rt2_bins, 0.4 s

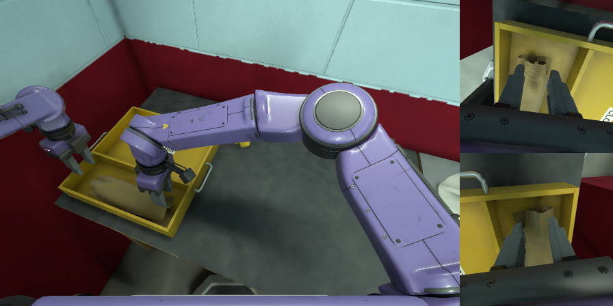R 363 178 107, -15 6 -99, -97 21 16, 35. L 460 434 105, -15 5 -99, 93 -34 -16, 34. Base. Head 0 54. Camera 122 0 638, 58 0 -81, 0 -100 0

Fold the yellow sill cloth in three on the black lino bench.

0 128 128 128 128 127 128 160 128 128 128 128 128 128 162 128 128 128 128 128
